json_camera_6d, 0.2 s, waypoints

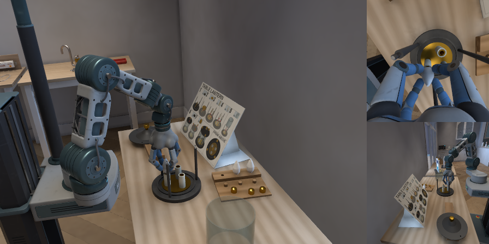R -69 167 1212, 5 90 43, 61 31 -73, 33, tips 0 -26 157, 26 0 157, 0 26 157, -26 0 157. Base. Camera 785, -5 -90 -43
{"arm": {"position": [-0.069, 0.167, 1.212], "rotation": [0.789, -0.300, 0.537, 0.613, 0.308, -0.728], "gripper": 0.033, "thumb": [0.000, -0.026, 0.157], "index": [0.026, 0.000, 0.157], "middle": [0.000, 0.026, 0.157], "ring": [-0.026, 0.000, 0.157]}, "base": [0.000, 0.000, 0.000]}

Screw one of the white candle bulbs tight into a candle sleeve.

{"arm": {"position": [-0.069, 0.167, 1.212], "rotation": [0.409, -0.410, 0.815, 0.911, 0.131, -0.391], "gripper": 0.034, "thumb": [0.000, -0.026, 0.157], "index": [0.026, 0.000, 0.157], "middle": [0.000, 0.026, 0.158], "ring": [-0.026, 0.000, 0.157]}, "base": [0.000, 0.000, 0.000]}
